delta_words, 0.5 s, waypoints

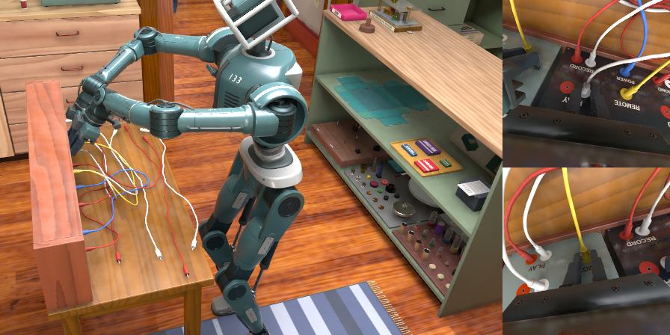R -542 1015 1514, -43 87 -22, 36 -6 -93, 17. L -495 971 1396, -55 82 -14, 33 6 -94, 17. Base. Camera 1979, 4 58 81, 100 -7 0

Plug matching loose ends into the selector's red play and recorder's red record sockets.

R right 4 up 8 away 4 tipaway 0 open 1 L right 5 up 10 away 1 tipaway 0 B499500499
